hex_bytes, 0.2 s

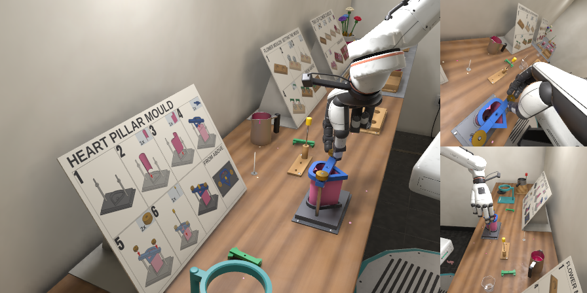R 271 425 812, 0 100 1, 15 -1 99, 14, tips 17 49 175, 34 84 177, 10 85 178, -13 57 84, -30 58 76. Base. Camera 560, 0 46 89, 100 0 0

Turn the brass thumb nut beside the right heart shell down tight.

80780180A7F280ABD2FFF80C80480B8008008008008008007F68077D87F980C7DF800800800
